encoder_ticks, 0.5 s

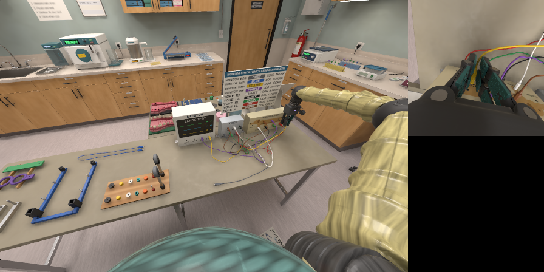R joints 116 66 41 62 -69 -72 -10, 742 -834 909, 1 0 -100, 2 100 0, 11. Torso joints 660. Base. Head -16 42. Camera 131 -52 1517, 71 -19 -67, -28 -96 -2
3364,2801,2511,2758,1260,1231,1937,11,660,0,0,2048,1865,2525

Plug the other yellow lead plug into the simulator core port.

3336,2771,2517,2713,1289,1235,1916,0,660,0,0,2048,1867,2525
